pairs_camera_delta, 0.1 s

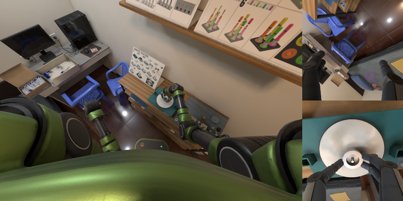R 140 -15 1009, -6 53 85, 77 57 -30, 39, tips 0 -29 145, 12 28 146, -12 26 146. L -435 97 805, -35 -4 94, -13 99 0, 126, tips 0 75 145, 12 -74 147, -12 -74 147. Base. Camera 981, 0 -44 -90

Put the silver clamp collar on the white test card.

R: position x=-1 y=+2 z=+3 rotation rx=+4.3 ry=+3.0 rz=-1.4 grip=-15 thumb thumb_x=+0 thumb_y=+3 thumb_z=-1 index index_x=+0 index_y=-4 index_z=-1 middle middle_x=+0 middle_y=-1 middle_z=+0 | L: position x=+0 y=+0 z=+0 index index_x=+0 index_y=+0 index_z=+0 middle middle_x=+0 middle_y=+0 middle_z=+0 | base forward=+0 left=+0 turn_left=+0.0
